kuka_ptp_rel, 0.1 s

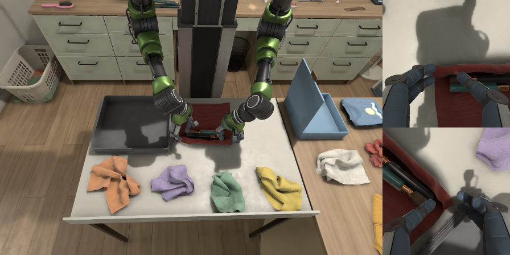R joints -17 -23 105 32 -94 57, 281 -107 69, 17 0 -99, 71 -70 12, 36, tips 0 -27 145, 12 26 147, -12 26 147. L joints -15 -20 101 40 -79 87, 305 89 64, 3 0 -100, -17 -98 0, 35, tips 0 27 145, 12 -26 147, -12 -26 146. Torso joints 801. Base. Camera 780 -110 868, -55 4 -83, 3 100 3

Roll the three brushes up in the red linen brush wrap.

R: PTP_REL {A1 0.06, A2 -0.15, A3 0.05, A4 0.84, A5 1.92, A6 2.97}
R: GRIP(35.9)
L: GRIP(35.6)
